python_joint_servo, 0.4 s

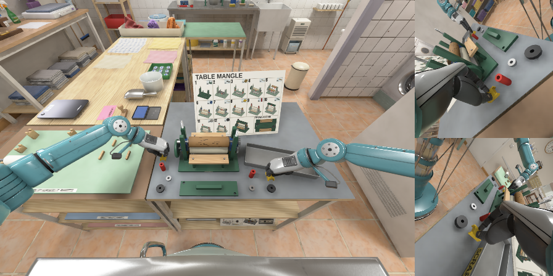R joints 74 66 -107 103 114 -30 -79, 391 -253 43, 18 2 -98, 3 100 3, 0, tips 15 38 124, 17 56 125, 6 45 63. L joints 51 44 -63 83 90 -56 -69, 484 193 43, 18 1 -98, -1 100 1, 0, tips 15 -37 125, 16 -56 126, 6 -44 66. Torso joints 403. Base. Head 0 50. Camera 116 0 595, 64 0 -77, 0 -100 0
right.servo_j([1.299, 1.147, -1.868, 1.801, 1.992, -0.531, -1.384])
right.gripper.move(0.000)
right.move_thumb(0.015, 0.038, 0.124)
right.move_index(0.017, 0.056, 0.125)
right.move_middle(0.006, 0.045, 0.063)
left.servo_j([0.891, 0.762, -1.107, 1.456, 1.579, -0.972, -1.212])
left.gripper.move(0.000)
left.move_thumb(0.015, -0.037, 0.125)
left.move_index(0.016, -0.056, 0.126)
left.move_middle(0.006, -0.044, 0.066)
torso.move(0.403)
base.move(0.000, 0.000, 0.000)
head.move(-0.001, 0.874)

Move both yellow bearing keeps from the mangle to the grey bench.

right.servo_j([1.212, 1.147, -1.828, 1.764, 2.068, -0.474, -1.485])
right.move_thumb(0.016, 0.048, 0.121)
right.move_index(0.018, 0.047, 0.122)
right.move_middle(0.006, 0.045, 0.062)
left.servo_j([0.878, 0.747, -1.130, 1.431, 1.553, -0.934, -1.209])
left.move_thumb(0.016, -0.042, 0.123)
left.move_index(0.017, -0.050, 0.124)
head.move(-0.003, 0.874)
